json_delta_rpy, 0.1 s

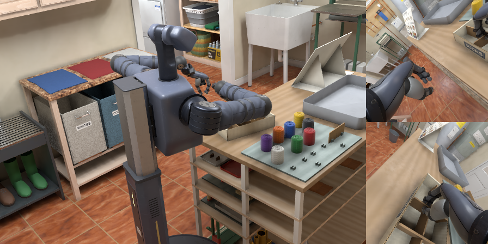R 516 183 65, 6 0 -100, 100 -1 7, 0, tips 15 39 123, 23 53 125, 7 52 125, -10 43 56, -22 42 51. L 451 439 132, 6 -2 -100, -100 6 -6, 15, tips 15 -32 125, 24 -61 126, 6 -62 126, -10 -40 66, -22 -39 59. Base. Camera -542 -1297 973, 39 80 -45, 87 -48 -9

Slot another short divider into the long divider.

{"right": {"position": {"x": -0.1, "y": -0.2, "z": -2.7}}}
